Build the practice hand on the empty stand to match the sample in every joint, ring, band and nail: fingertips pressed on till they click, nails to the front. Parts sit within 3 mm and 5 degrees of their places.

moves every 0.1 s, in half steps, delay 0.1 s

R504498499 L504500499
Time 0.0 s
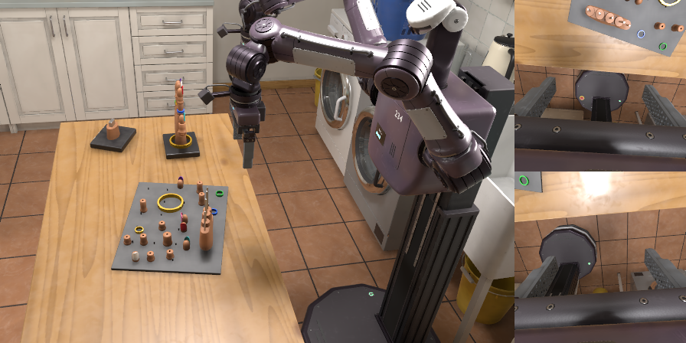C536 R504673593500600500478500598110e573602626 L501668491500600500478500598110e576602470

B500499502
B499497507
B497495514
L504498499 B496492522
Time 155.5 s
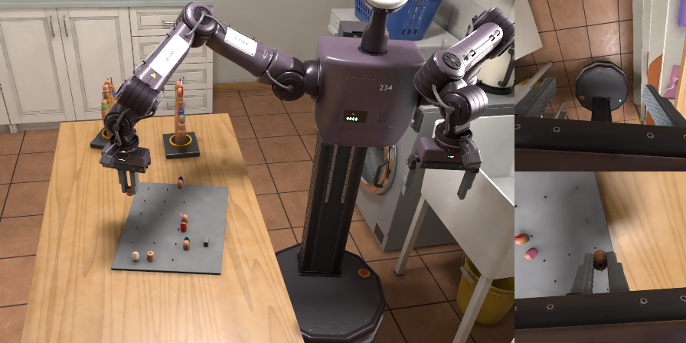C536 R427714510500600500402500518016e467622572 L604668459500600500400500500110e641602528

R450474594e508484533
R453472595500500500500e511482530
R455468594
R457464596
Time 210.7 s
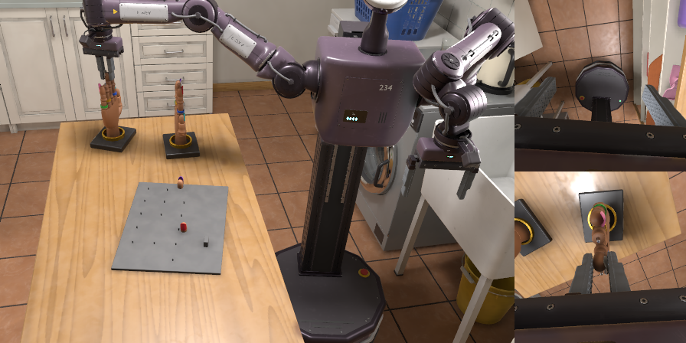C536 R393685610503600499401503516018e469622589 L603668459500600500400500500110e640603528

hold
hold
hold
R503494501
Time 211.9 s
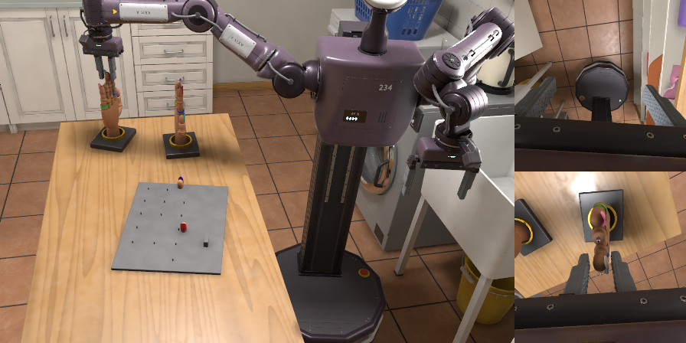C536 R393685610503600499401503516028e469622589 L604668459500600500400500500110e640603528

R503496503
R503476503
R502452499
R500436489500494500500
R497436475500486500500
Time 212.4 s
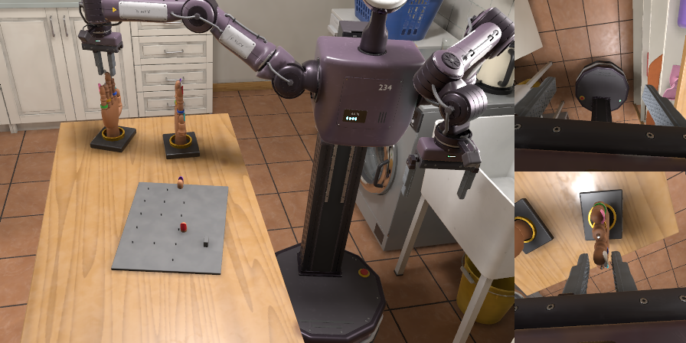C536 R393680610503600500401503516028e469621587 L604668459500600500400500500110e640603528

R489468449499480503500
R483506421499478503500
R487534409500476500500
R497546407500472500500
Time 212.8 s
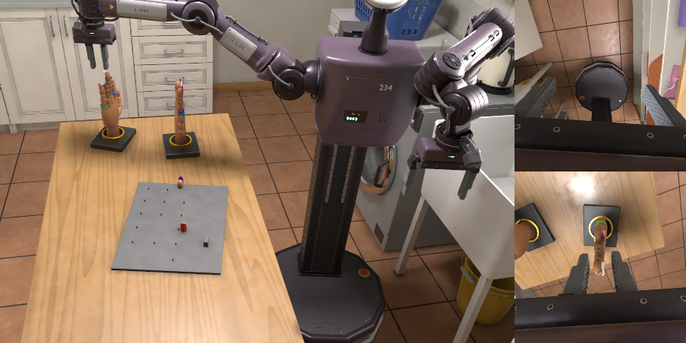C536 R390673598502600500400502503028e469619579 L604668459500600500400500500110e640603528

R510550408498470501500
R524548412498468501500
R540546414498464501500
R550546419498462501500
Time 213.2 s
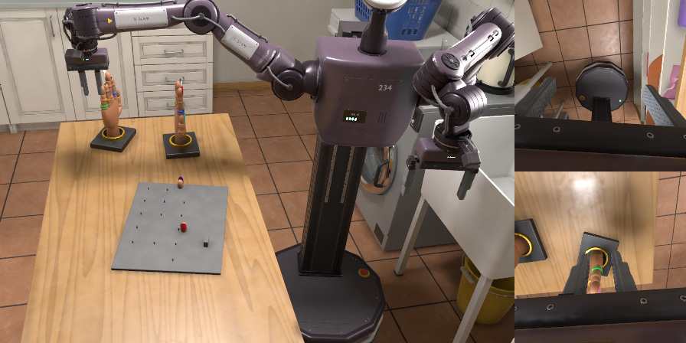C536 R391684577502600501402502480028e470617577 L604668459500600500400500500110e640603528

R562548427498460501500
R569550435498458501500
R577548443498458501500
R584548451498458501500
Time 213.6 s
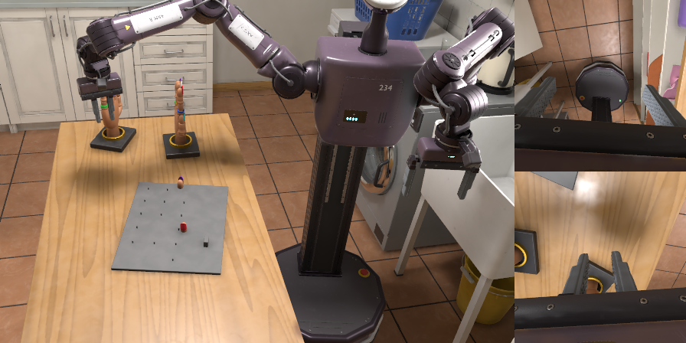C536 R403695560501600501413502451028e474613588 L604668459500600500400500500110e640603528

R589546459498458501500
R592546467500460500500
R594544473500464500500
R598546477498466501500e511500524
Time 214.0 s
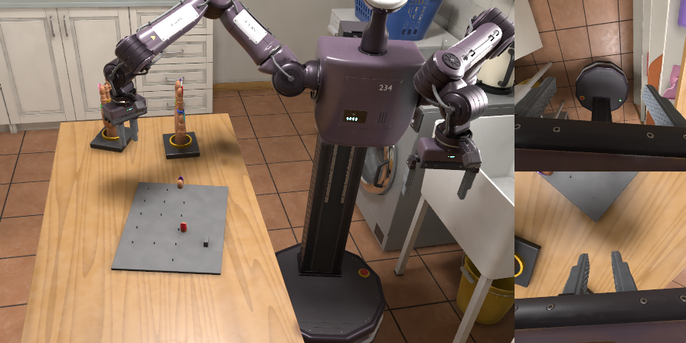C536 R422706550500600501433501426028e478613597 L604668459500600500400500500110e640603528

R599546486497468499500e503512531
R599546490499470498500e491528533
R588548496500472500500
R577548501500476500500
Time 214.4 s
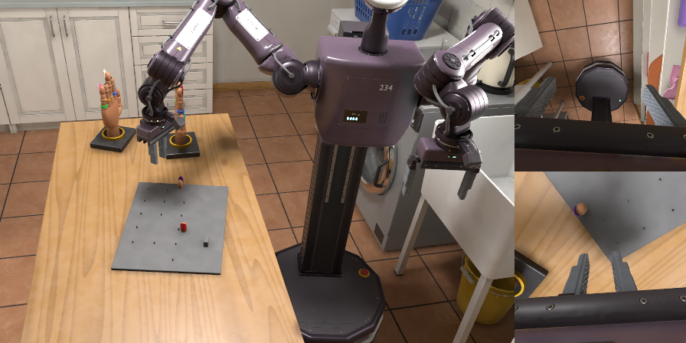C536 R443717545500600500453500412028e479615605 L604668459500600500400500500110e640602528

R556540500497478499500
R532532501499480498500
R514516503500488500500
R503504503
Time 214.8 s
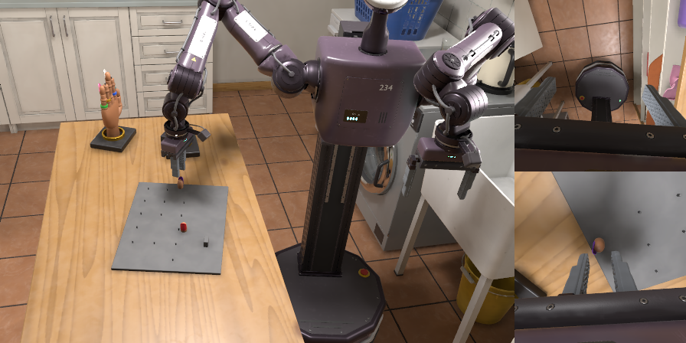C536 R456726545500600500469500405028e478618606 L604668459500600500400500500110e640603528

hold
hold
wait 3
R501498502
hold
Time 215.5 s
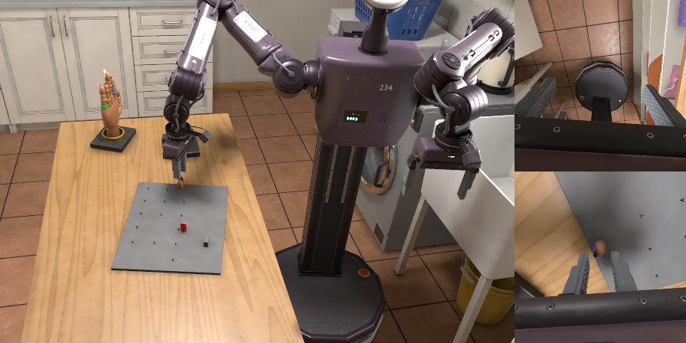C536 R456727545500600500470500404028e478618606 L604668459500600500400500500110e640603528

hold
R503516501
R503536501
R501544502
R501540502
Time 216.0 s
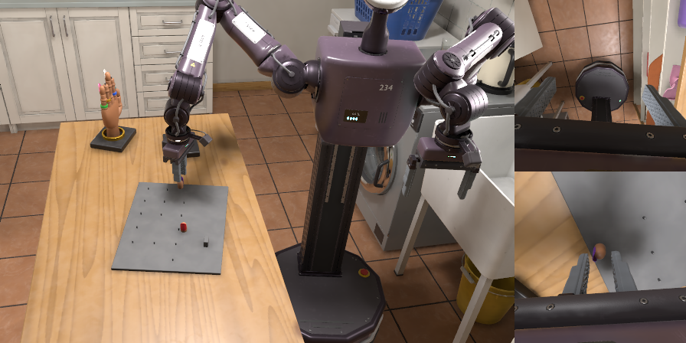C536 R456731545500600500470500404028e476619604 L604668459500600500400500500110e640603528

R503528503500498500500
R503512503
R503502503
hold
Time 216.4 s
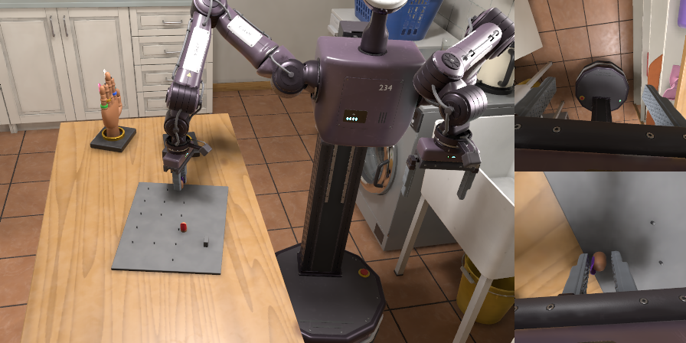C536 R456738545500600500471500404028e473622602 L604668459500600500400500500110e640603528

hold
R501498502500500500472
hold
hold
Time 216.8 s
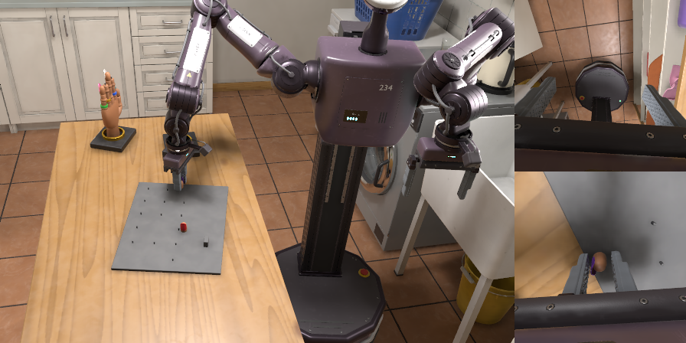C536 R456738545500600500471500404027e473622602 L604668459500600500400500500110e640603528

hold
hold
hold
R496476501500494500500
R485454501500488500500
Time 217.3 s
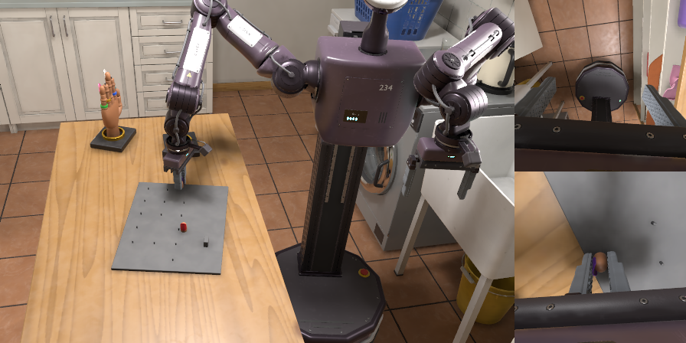C536 R456737545500600500472500404018e473622602 L604668459500600500400500500110e640603528

R460440502500480500500
R437434503498474501500
R420434505498472501500
R413440508500468500500
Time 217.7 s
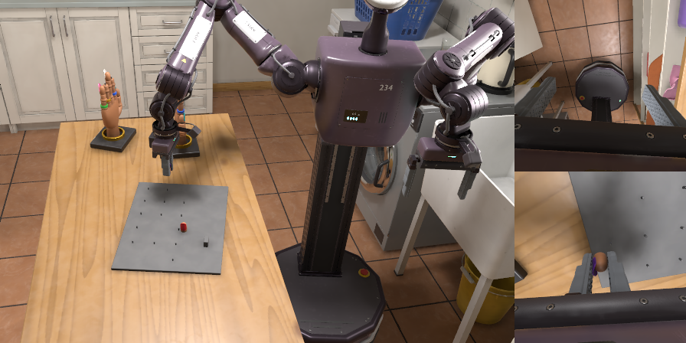C536 R445724545500600499488499401018e477617603 L604668459500600500400500500110e640603528

R411442513500464500500
R413442518498462501500
R415442524498458501500
R417442529498456501500
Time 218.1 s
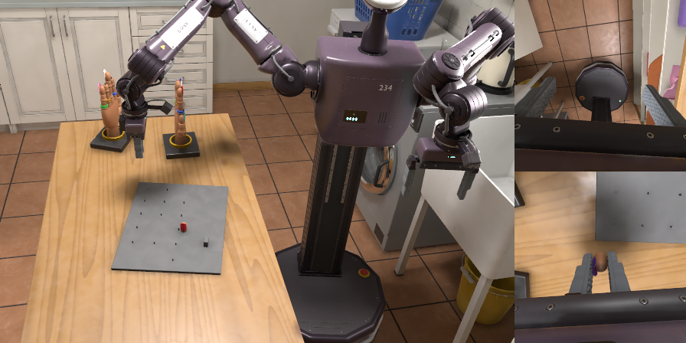C536 R425711548501600499516499401018e479612597 L604668459500600500400500500110e640603528

R419440535498452501500
R423440540500450500500
R426442547500450500500
R429444555498450501500
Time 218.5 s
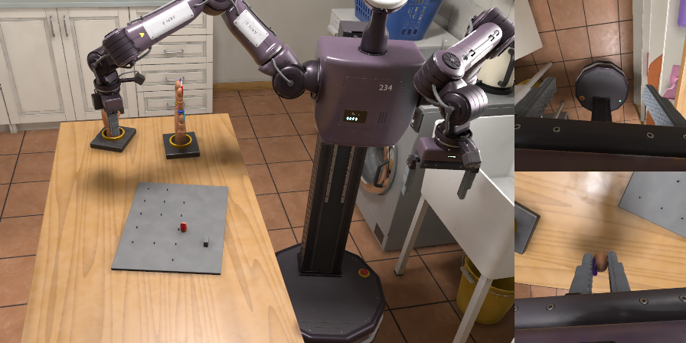C536 R407698556501600499551499414018e479608587 L604668459500600500400500500110e640603528

R435446565498450501500
R445448575500450500500
R456450585500454500500
R467454592498458501500
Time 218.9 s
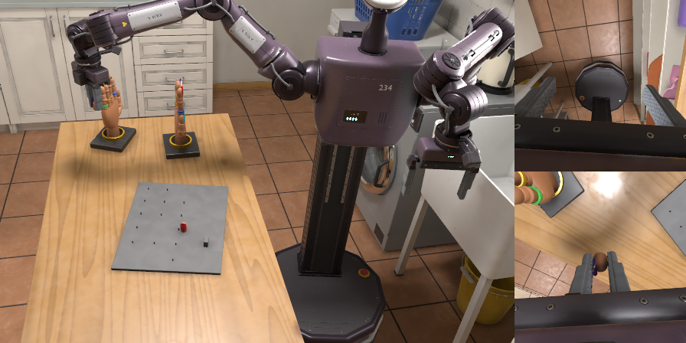C536 R393687571502600499579498439018e477609578 L604668459500600500400500500110e641602528

R483456596498460501500
R497458600500464500500
R508464595500468500500
R514476587500470500500
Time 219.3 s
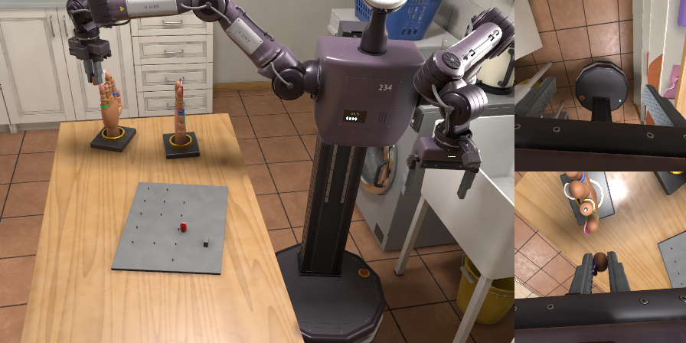C536 R390678592503600499594497465018e476610582 L604668459500600500400500500110e641602528

R513494563500472500500
R512510536502476499500
R506510517502486499500
hold
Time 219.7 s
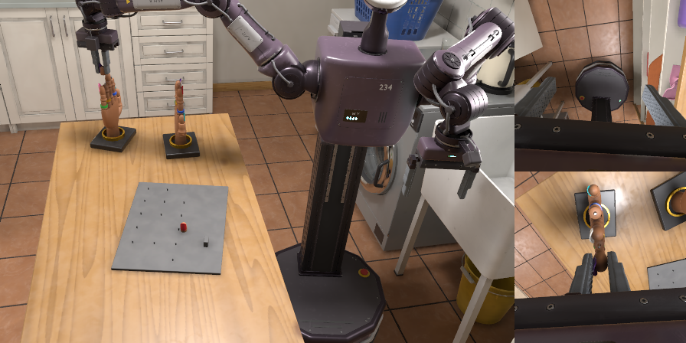C536 R392677604503600500599497484018e478609586 L604668459500600500400500500110e640603528

hold
hold
hold
hold
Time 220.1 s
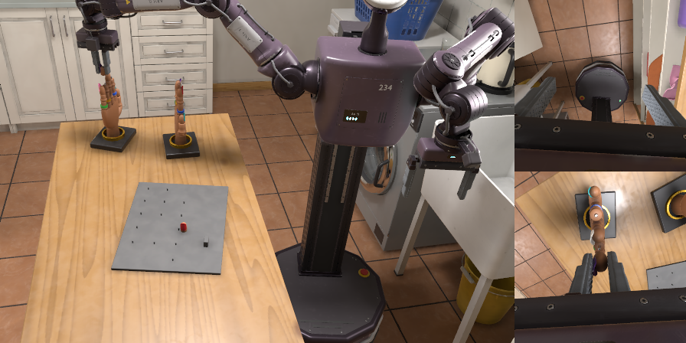C536 R392677603503600500599497484018e478609586 L604668459500600500400500500110e640603528

R503512501
R501526504498500501500
R501526504
R501518504
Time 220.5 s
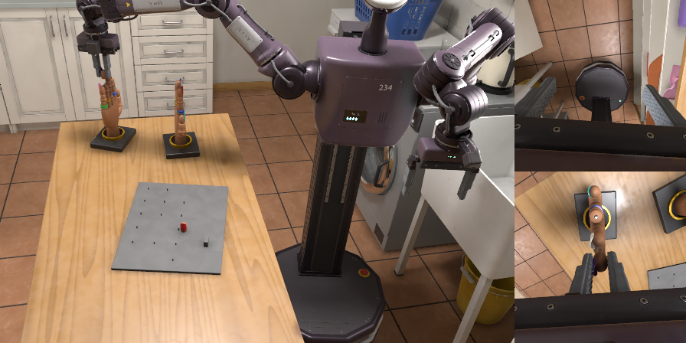C536 R392681604503600500599497484018e477610587 L604668459500600500400500500110e640603528

R503512501
R504508500
R504508500
R503508503
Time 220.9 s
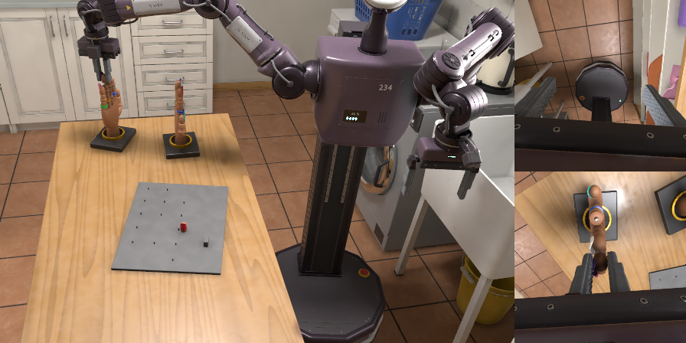C536 R392684604503600500599497484018e477610587 L604668459500600500400500500110e640603528

R501506504
hold
hold
R503510501
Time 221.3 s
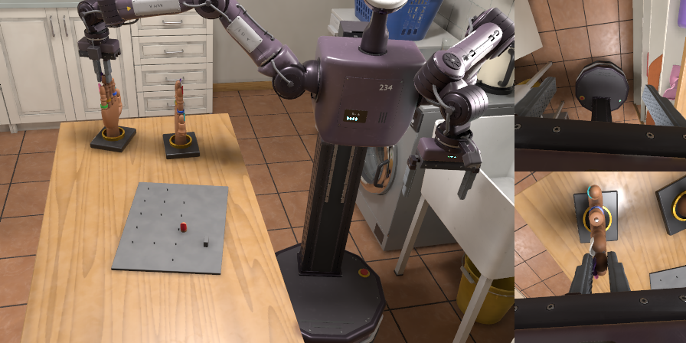C536 R392684604503600500599497484018e477611588 L604668459500600500400500500110e640603528

R503518501
R503522501
R503524501
hold
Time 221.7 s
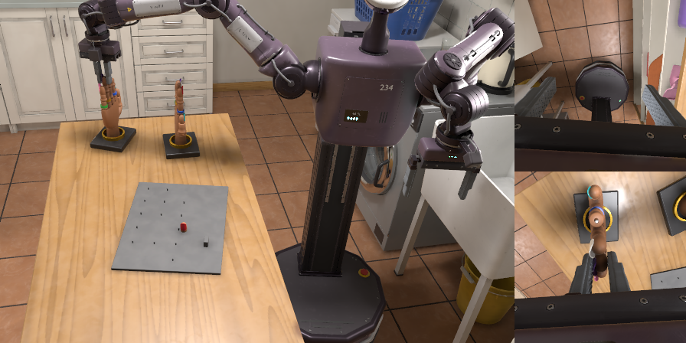C536 R392686604502600500599498484018e476611588 L604668459500600500400500500110e640603528

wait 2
R503508503
R503500503
R503496501
R503492501
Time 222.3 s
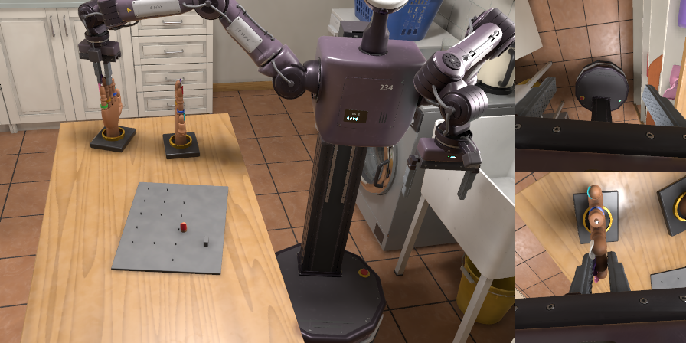C536 R392686604503600500599497484018e476611588 L604669459500600500400500500110e640603528

hold
hold
hold
R503498503
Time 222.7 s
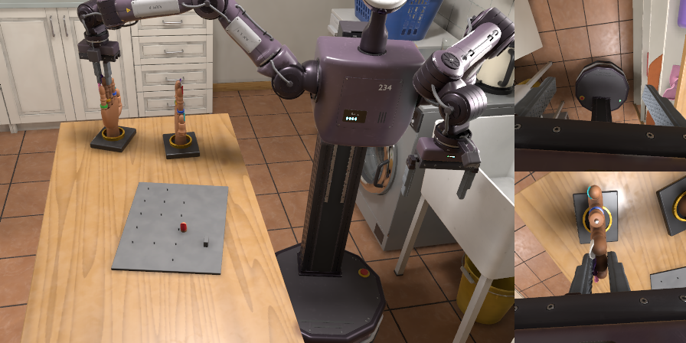C536 R392686604503600500599497484018e477611588 L604668459500600500400500500110e640603528

R503502503500500500511
hold
hold
hold
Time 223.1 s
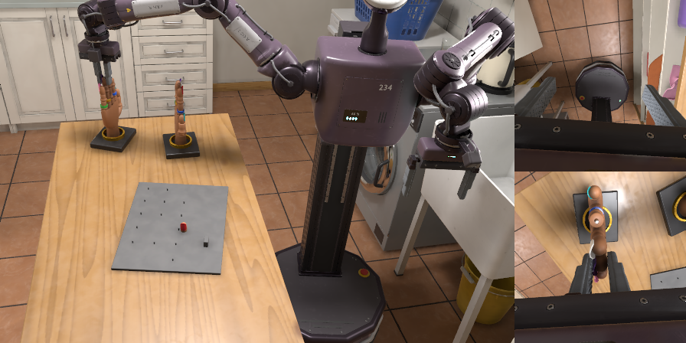C536 R392686604503600500599497484018e477611588 L604668459500600500400500500110e640603528

hold
hold
R503494501
R503474501
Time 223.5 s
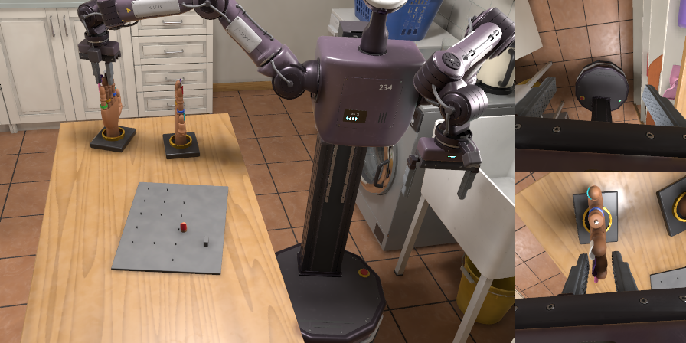C536 R392686604503600500599497484029e477611588 L604668459500600500400500500110e640603528

R503450501500502500500
R503426492500506500500
R504416477500512500500
R508438448499518503500
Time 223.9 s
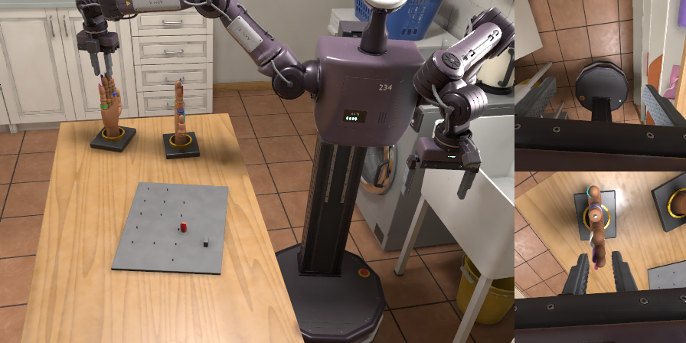C536 R392677603503600500598497482029e478609586 L604668459500600500400500500110e640603528

R514478420498520501500
R518512407500520500500
R522536406500522500500
R525546409500524500500
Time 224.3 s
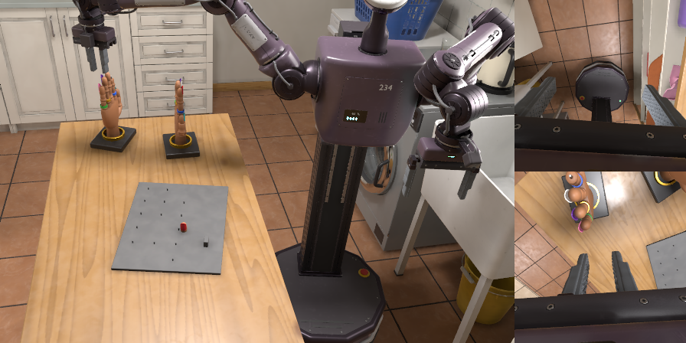C536 R394670587502600499595498468029e482605580 L604668459500600500400500500110e640603528

R530550411500526500500
R534550414500528500500e499502496
R538550415500530500500e494506502
R540550414501532502500
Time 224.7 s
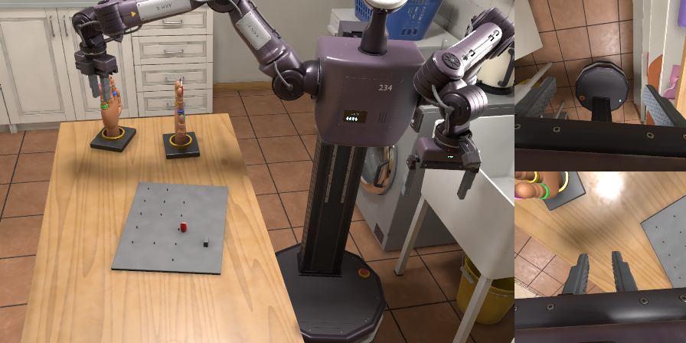C536 R400681566502600499586498450029e483603578 L604668459500600500400500500110e640603528

R543550415501534502500
R548550418498534501500
R553548420498534501500
R558544422500536500500
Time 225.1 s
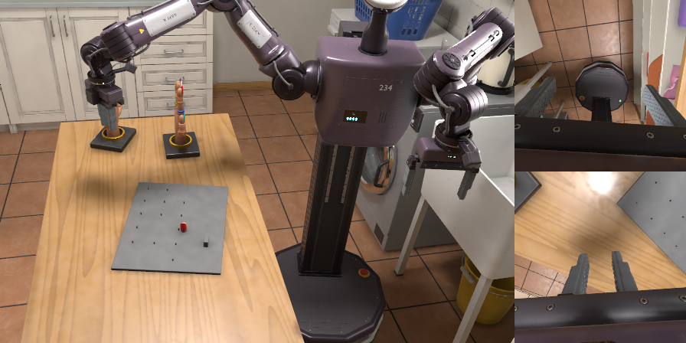C536 R409693547501600499571499429029e482604579 L604668459500600500400500500110e640602528

R561542423500536500500
R565540424501536502500
R568538427500536500500
R574534431500534500500
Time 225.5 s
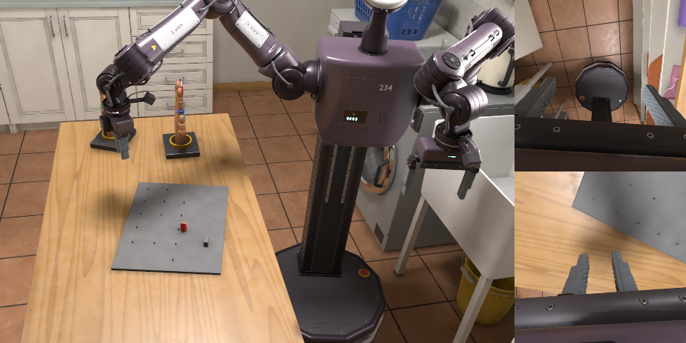C536 R422703529500600499549499413029e478608579 L604668459500600500400500500110e640602528

R578534434500532500500
R581534437500530500500
R584534440500526500500
R586534446500524500500
